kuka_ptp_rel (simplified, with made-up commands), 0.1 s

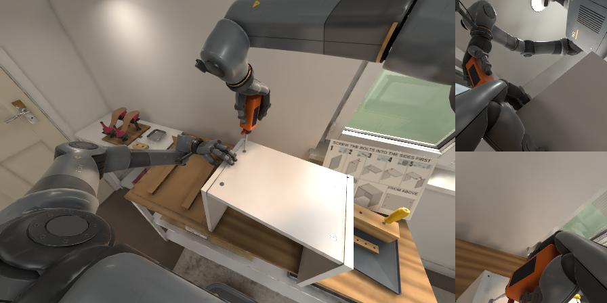R joints 123 21 -92 68 -92 89 -86, 544 128 1263, 4 -4 -100, 91 -42 5, 36, tips 12 18 122, 25 69 125, 6 72 126, -14 61 121. L joints 42 66 -77 77 7 86 50, 479 175 1078, -12 -88 -46, 9 45 -89, 67, tips 17 -5 124, 27 -89 125, 6 -88 125, -13 -40 67. Torso joints 769. Base. Head 22 45. Camera 120 30 1532, 66 26 -71, 37 -93 0

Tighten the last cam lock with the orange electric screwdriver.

R: PTP_REL {A1 -0.11, A2 0.05, A3 -0.07, A4 0.22, A5 -0.08, A6 -0.11, A7 0.18}
R: GRIP(20.1)
L: GRIP(51.9)
